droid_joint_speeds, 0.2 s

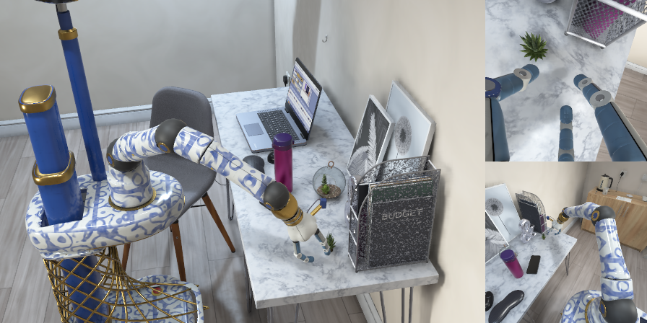R joints 58 54 26 71 6 39 51, 609 -382 66, 51 7 -86, -13 -98 -16, 53, tips 0 -45 147, 13 13 155, -34 20 147. Torso joints 422. Camera 267 -1671 1180, 9 85 -52, 99 -14 -6

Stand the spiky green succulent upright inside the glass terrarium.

[-0.11, -0.35, -0.01, 0.40, 0.06, -0.17, 0.18, 0.63, 0.000, 0.000, 0.000, 0.000, 0.000, 0.000, 0.000, 0.000, 0.000, 0.000]
